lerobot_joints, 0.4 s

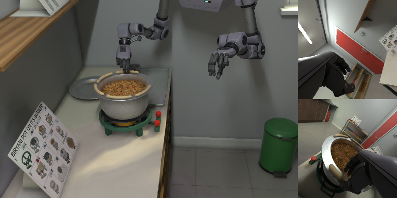R joints -10 13 127 28 -82 -20, 396 -257 282, -1 0 -100, 86 52 -1, 26, tips 15 26 125, 22 68 125, 5 67 126, -11 40 66, -27 37 59. L joints -10 15 132 0 -46 0, 497 322 448, 64 17 -75, -76 20 -61, 34, tips 15 -23 124, 23 -71 126, 5 -71 126, -11 -40 66, -27 -38 59. Torso joints 635. Base. Camera 1727 898 1122, -69 -52 -51, -59 81 -4
{"right_j1.pos": -9.9, "right_j2.pos": 13.2, "right_j3.pos": 126.9, "right_j4.pos": 27.8, "right_j5.pos": -81.6, "right_j6.pos": -20.1, "right_grip.pos": 27, "right_thumb_x.pos": 15.0, "right_thumb_y.pos": 26.4, "right_thumb_z.pos": 124.6, "right_index_x.pos": 22.3, "right_index_y.pos": 67.8, "right_index_z.pos": 125.4, "right_middle_x.pos": 5.0, "right_middle_y.pos": 67.2, "right_middle_z.pos": 125.6, "right_ring_x.pos": -11.3, "right_ring_y.pos": 40.1, "right_ring_z.pos": 65.7, "right_little_x.pos": -27.0, "right_little_y.pos": 37.4, "right_little_z.pos": 59.1, "left_j1.pos": -9.7, "left_j2.pos": 15.0, "left_j3.pos": 132.1, "left_j4.pos": 0.2, "left_j5.pos": -45.7, "left_j6.pos": -0.2, "left_grip.pos": 35, "left_thumb_x.pos": 15.3, "left_thumb_y.pos": -22.6, "left_thumb_z.pos": 124.4, "left_index_x.pos": 22.6, "left_index_y.pos": -71.0, "left_index_z.pos": 125.7, "left_middle_x.pos": 5.0, "left_middle_y.pos": -71.5, "left_middle_z.pos": 125.7, "left_ring_x.pos": -11.3, "left_ring_y.pos": -40.5, "left_ring_z.pos": 65.6, "left_little_x.pos": -27.1, "left_little_y.pos": -37.7, "left_little_z.pos": 59.1, "t1.pos": 634.7, "forward.pos": 0.0, "left.pos": 0.0, "turn_left.pos": 0.0}

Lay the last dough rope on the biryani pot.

{"right_j1.pos": -9.3, "right_j2.pos": 26.1, "right_j3.pos": 130.5, "right_j4.pos": 37.3, "right_j5.pos": -82.1, "right_j6.pos": -13.2, "right_grip.pos": 20, "right_thumb_x.pos": 15.0, "right_thumb_y.pos": 31.2, "right_thumb_z.pos": 123.6, "right_index_x.pos": 22.3, "right_index_y.pos": 65.6, "right_index_z.pos": 125.4, "right_middle_x.pos": 5.0, "right_middle_y.pos": 64.9, "right_middle_z.pos": 125.1, "right_ring_x.pos": -11.4, "right_ring_y.pos": 40.3, "right_ring_z.pos": 65.6, "right_little_x.pos": -27.0, "right_little_y.pos": 37.4, "right_little_z.pos": 58.4, "left_j1.pos": -9.7, "left_j2.pos": 14.6, "left_j3.pos": 132.2, "left_j4.pos": 0.2, "left_j5.pos": -45.8, "left_j6.pos": -0.5, "left_grip.pos": 35, "left_thumb_x.pos": 15.2, "left_thumb_y.pos": -22.7, "left_thumb_z.pos": 124.4, "left_index_x.pos": 22.6, "left_index_y.pos": -71.5, "left_index_z.pos": 125.7, "left_middle_x.pos": 5.0, "left_middle_y.pos": -71.4, "left_middle_z.pos": 125.7, "left_ring_x.pos": -11.4, "left_ring_y.pos": -40.5, "left_ring_z.pos": 65.7, "left_little_x.pos": -27.2, "left_little_y.pos": -37.9, "left_little_z.pos": 58.7, "t1.pos": 634.7, "forward.pos": 0.0, "left.pos": 0.0, "turn_left.pos": 0.0}
